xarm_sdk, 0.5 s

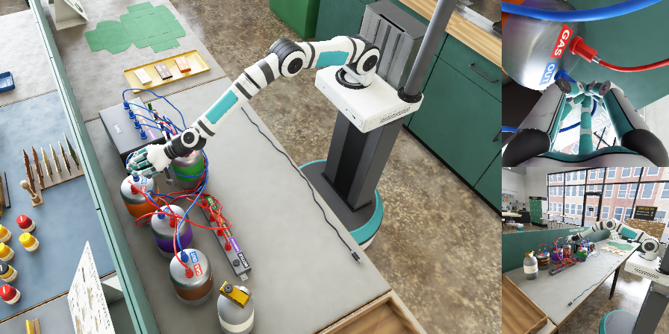R 971 -35 222, 86 -26 -44, 26 -52 81, 9, tips 0 -9 145, 6 1 143, 10 10 147, -7 12 147, -11 3 144. Base. Camera 1009 909 1285, -30 -56 -78, -88 48 0
arm.set_servo_cartesian([971.1, -35.2, 221.8, 118.3, -22.5, 61.6])
arm.set_gripper_position(47)
arm.move_thumb(0.0, -8.8, 144.9)
arm.move_index(5.7, 0.8, 143.1)
arm.move_middle(10.0, 10.2, 146.8)
arm.move_ring(-7.3, 12.2, 146.7)
arm.move_little(-11.1, 2.5, 144.3)
base.move(0.0, 0.0, 0.0)

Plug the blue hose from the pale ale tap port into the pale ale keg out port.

arm.set_servo_cartesian([968.2, -39.8, 226.5, 119.4, -22.1, 61.0])
arm.set_gripper_position(153)
arm.move_thumb(0.0, -23.3, 146.2)
arm.move_index(22.6, -7.2, 146.6)
arm.move_middle(13.9, 18.9, 146.0)
arm.move_ring(-13.4, 18.7, 146.1)
arm.move_little(-21.4, -5.3, 146.5)
base.move(0.0, -0.2, 0.0)
